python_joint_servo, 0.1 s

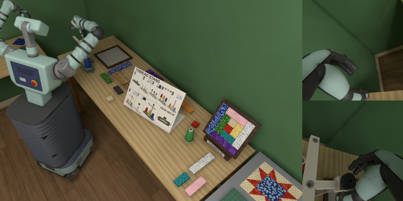R joints 127 55 -95 102 -113 69 -139, 559 -43 261, 1 -2 -100, 94 34 0, 47, tips 13 9 104, 20 69 105, 5 69 105. L joints 47 86 4 88 115 -111 47, 522 491 304, -2 1 -100, -100 -2 2, 40, tips 13 -13 105, 20 -65 105, 6 -66 105. Torso joints 174. Base. Camera -812 -1188 1287, 64 26 -72, 38 -93 1
right.servo_j([2.222, 0.962, -1.660, 1.783, -1.977, 1.201, -2.435])
right.gripper.move(0.047)
right.move_thumb(0.013, 0.009, 0.104)
right.move_index(0.020, 0.069, 0.105)
right.move_middle(0.005, 0.069, 0.105)
left.servo_j([0.827, 1.498, 0.068, 1.543, 2.010, -1.946, 0.820])
left.gripper.move(0.040)
left.move_thumb(0.013, -0.013, 0.105)
left.move_index(0.020, -0.065, 0.105)
left.move_middle(0.006, -0.066, 0.105)
torso.move(0.174)
base.move(0.000, 0.000, 0.000)

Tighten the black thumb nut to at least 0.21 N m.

right.servo_j([2.221, 0.961, -1.661, 1.775, -1.975, 1.201, -2.440])
right.gripper.move(0.037)
right.move_thumb(0.013, 0.015, 0.104)
right.move_index(0.020, 0.065, 0.105)
right.move_middle(0.005, 0.065, 0.105)
left.gripper.move(0.041)
left.move_thumb(0.013, -0.012, 0.105)
left.move_index(0.020, -0.066, 0.105)
